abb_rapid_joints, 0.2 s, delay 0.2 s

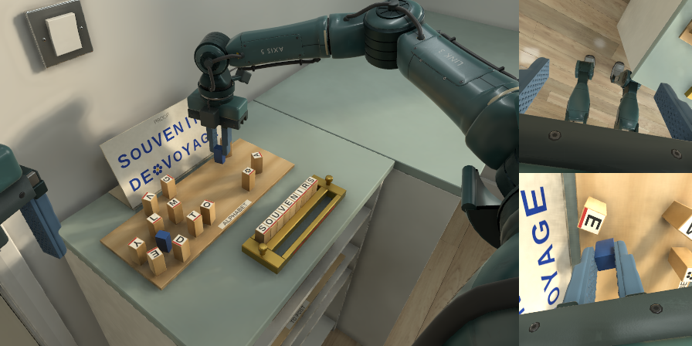R joints 99 51 -115 67 -77 76 -78, 544 -413 58, -1 0 -100, -100 -1 1, 19. L joints 118 25 -97 85 115 -97 60, 471 94 283, 0 0 -100, 0 -100 0, 110. Torso joints 357. Base. Camera 226 162 558, 27 -70 -66, -92 -39 3
T_ROB_R: MoveAbsJ [98.7,51.4,-114.8,67.2,-77.5,76.1,-77.8], vmax, fine, tool0;
T_ROB_R: g_MoveTo 19.2;
T_ROB_L: MoveAbsJ [117.8,25.0,-96.8,84.9,114.6,-97.3,60.0], vmax, fine, tool0;
T_ROB_L: g_MoveTo 110.0;
Set_torso [357.3];
Set_base [0.0,0.0,0.0];

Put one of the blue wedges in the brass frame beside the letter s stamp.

T_ROB_R: MoveAbsJ [104.2,54.7,-113.8,72.1,-78.2,81.2,-72.6], vmax, fine, tool0;
T_ROB_R: g_MoveTo 15.2;
T_ROB_L: MoveAbsJ [117.8,24.9,-96.8,84.9,114.6,-97.3,60.1], vmax, fine, tool0;
